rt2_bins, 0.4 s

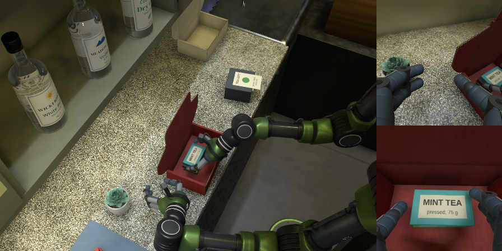R 609 -1 61, 67 -1 -74, 7 -99 8, 101, tips 0 -58 145, 12 53 147, -12 67 146. L 645 215 169, 71 -49 -50, -56 -83 1, 45, tips 0 31 145, 12 -31 146, -12 -31 146. Base. Camera 336 684 1287, 23 -53 -82, -92 -40 0

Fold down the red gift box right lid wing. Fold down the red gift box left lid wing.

0 123 111 174 128 126 126 44 128 130 128 128 126 128 128 121 129 128 128 128 128 128 128 162 128 128 128 128 128 128 128 128 128 128 128 128
